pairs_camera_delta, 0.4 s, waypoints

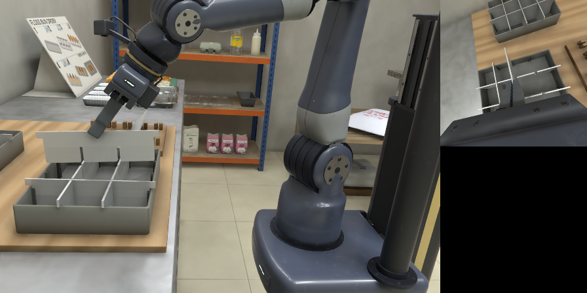R -200 -29 624, -61 76 22, -8 -34 94, 2. Base. Camera 329, 7 -94 -33

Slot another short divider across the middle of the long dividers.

position x=-4 y=+18 z=+7 rotation rx=+0.1 ry=-0.1 rz=+0.1 grip=-2 | base forward=+0 left=+0 turn_left=+0.0
